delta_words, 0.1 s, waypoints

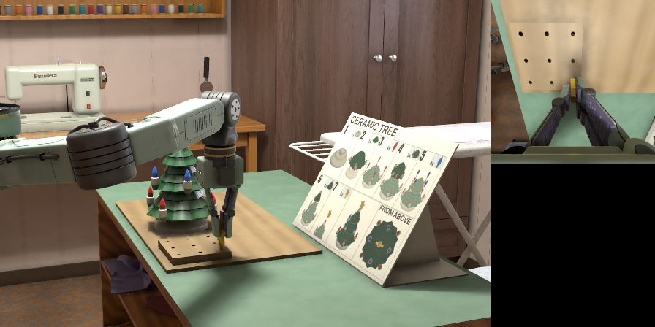R -51 463 1485, 0 100 0, 94 0 34, 7. Base. Camera 535, 0 22 98, 100 0 0

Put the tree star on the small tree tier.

R up 14 cw 1 close 7 B500500500
